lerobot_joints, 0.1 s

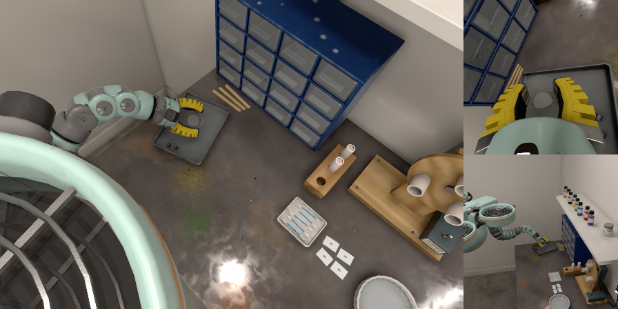R joints 40 6 -16 24 -68 -23 -109, 562 -334 69, 10 -81 -58, -89 19 -41, 41. Torso joints 689. Camera 171 -402 699, 42 -4 -91, -1 -100 4
{"j1.pos": 40.0, "j2.pos": 6.3, "j3.pos": -16.4, "j4.pos": 23.6, "j5.pos": -68.0, "j6.pos": -23.3, "j7.pos": -109.4, "grip.pos": 47, "t1.pos": 689.1}

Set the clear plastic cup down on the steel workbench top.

{"j1.pos": 38.3, "j2.pos": 5.9, "j3.pos": -14.4, "j4.pos": 24.4, "j5.pos": -71.0, "j6.pos": -25.5, "j7.pos": -111.5, "grip.pos": 41, "t1.pos": 690.0}
